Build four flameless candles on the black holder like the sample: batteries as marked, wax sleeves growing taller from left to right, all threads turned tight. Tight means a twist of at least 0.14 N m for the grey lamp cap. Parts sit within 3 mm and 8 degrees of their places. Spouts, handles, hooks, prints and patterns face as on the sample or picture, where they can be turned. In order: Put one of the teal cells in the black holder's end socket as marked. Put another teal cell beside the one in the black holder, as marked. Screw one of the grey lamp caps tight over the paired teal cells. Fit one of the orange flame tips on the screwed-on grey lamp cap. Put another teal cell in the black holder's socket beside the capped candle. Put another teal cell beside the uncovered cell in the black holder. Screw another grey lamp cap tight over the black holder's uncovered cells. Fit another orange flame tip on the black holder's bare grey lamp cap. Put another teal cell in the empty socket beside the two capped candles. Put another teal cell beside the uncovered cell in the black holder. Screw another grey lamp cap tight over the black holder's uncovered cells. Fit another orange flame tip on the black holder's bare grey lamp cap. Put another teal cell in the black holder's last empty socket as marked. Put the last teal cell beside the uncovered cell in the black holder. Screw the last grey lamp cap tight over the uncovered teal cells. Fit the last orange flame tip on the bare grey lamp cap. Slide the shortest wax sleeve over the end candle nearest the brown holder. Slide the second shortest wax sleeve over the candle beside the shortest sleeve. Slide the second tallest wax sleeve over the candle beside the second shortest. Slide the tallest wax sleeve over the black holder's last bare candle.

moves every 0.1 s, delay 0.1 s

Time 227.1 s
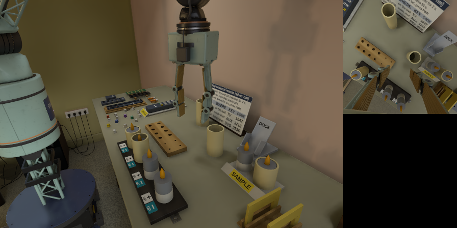C525 R516567391498600500581502441076e431409425

R537512505
R524511503
R513510501
R506506501
hold
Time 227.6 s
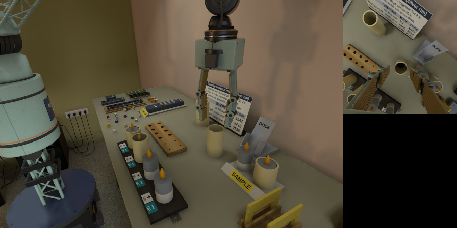C525 R533572393498600500581501441076e441422426

hold
hold
hold
R500506500
R500513500
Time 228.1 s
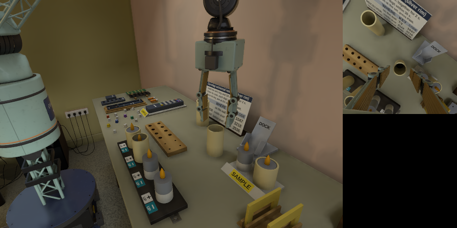C525 R533573393500600500581500441076e441422426

R500522500
R500525500
R501520500
R500511500
R499505500
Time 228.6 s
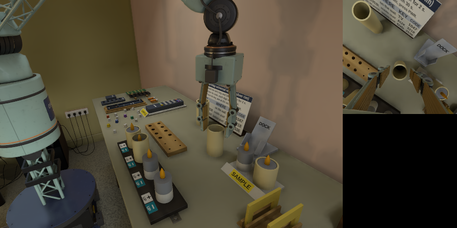C525 R533583393500600500581500441076e444428425

R500502500
hold
R500499500500500500479
hold
hold
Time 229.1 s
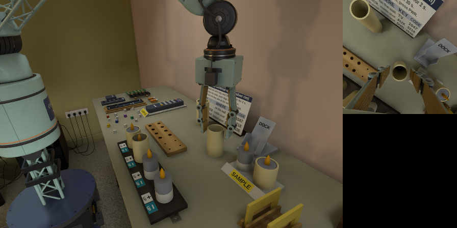C525 R533584393500600500581500441076e444428425

hold
hold
hold
R498494499
R494486497
R483476491
